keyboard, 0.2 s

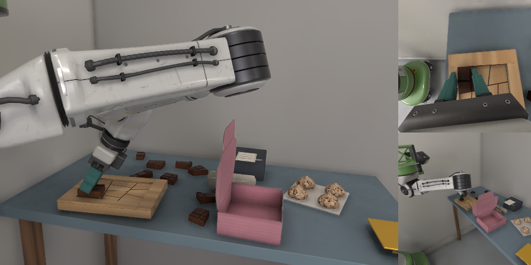R -269 341 739, -50 87 1, 3 0 100, 36. Camera 402, 1 26 97, 100 -3 0

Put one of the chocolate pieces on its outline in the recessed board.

> f4 x6
